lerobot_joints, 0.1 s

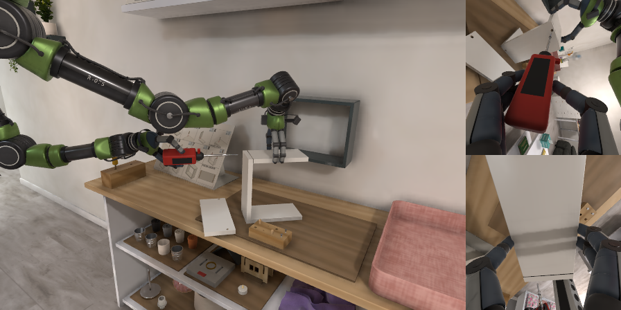R joints 38 54 52 39 -97 107, 659 -591 1021, 0 -1 -100, -73 -68 1, 93, tips 0 -54 145, 12 56 146, -12 56 147. L joints -48 13 86 110 -35 53, 460 -351 1021, 39 -87 -31, -27 -43 86, 35, tips 0 19 141, 12 -33 148, -12 -33 148. Torso joints 633. Base. Camera -199 -1004 1314, 79 53 -30, 56 -83 1
{"right_j1.pos": 38.2, "right_j2.pos": 54.5, "right_j3.pos": 52.0, "right_j4.pos": 39.1, "right_j5.pos": -96.7, "right_j6.pos": 106.5, "right_grip.pos": 74, "right_thumb_x.pos": 0.0, "right_thumb_y.pos": -53.6, "right_thumb_z.pos": 145.3, "right_index_x.pos": 11.5, "right_index_y.pos": 56.5, "right_index_z.pos": 146.4, "right_middle_x.pos": -11.5, "right_middle_y.pos": 56.5, "right_middle_z.pos": 146.7, "left_j1.pos": -48.0, "left_j2.pos": 12.7, "left_j3.pos": 85.9, "left_j4.pos": 109.7, "left_j5.pos": -35.1, "left_j6.pos": 53.4, "left_grip.pos": 27, "left_thumb_x.pos": 0.0, "left_thumb_y.pos": 18.9, "left_thumb_z.pos": 140.6, "left_index_x.pos": 11.5, "left_index_y.pos": -32.9, "left_index_z.pos": 147.7, "left_middle_x.pos": -11.5, "left_middle_y.pos": -32.5, "left_middle_z.pos": 147.7, "t1.pos": 633.1, "forward.pos": 0.0, "left.pos": 0.0, "turn_left.pos": 0.0}

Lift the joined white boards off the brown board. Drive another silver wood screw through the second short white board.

{"right_j1.pos": 38.2, "right_j2.pos": 54.4, "right_j3.pos": 52.1, "right_j4.pos": 39.2, "right_j5.pos": -96.8, "right_j6.pos": 106.5, "right_grip.pos": 62, "right_thumb_x.pos": 0.0, "right_thumb_y.pos": -12.4, "right_thumb_z.pos": 138.7, "right_index_x.pos": 11.5, "right_index_y.pos": 20.9, "right_index_z.pos": 144.0, "right_middle_x.pos": -11.5, "right_middle_y.pos": 19.9, "right_middle_z.pos": 143.9, "left_j1.pos": -48.0, "left_j2.pos": 13.3, "left_j3.pos": 85.2, "left_j4.pos": 109.9, "left_j5.pos": -35.3, "left_j6.pos": 53.1, "left_grip.pos": 16, "left_thumb_x.pos": 0.0, "left_thumb_y.pos": -12.4, "left_thumb_z.pos": 122.2, "left_index_x.pos": 11.5, "left_index_y.pos": 2.0, "left_index_z.pos": 136.2, "left_middle_x.pos": -11.5, "left_middle_y.pos": 1.3, "left_middle_z.pos": 136.4, "t1.pos": 633.2, "forward.pos": 0.0, "left.pos": 0.2, "turn_left.pos": 0.0}
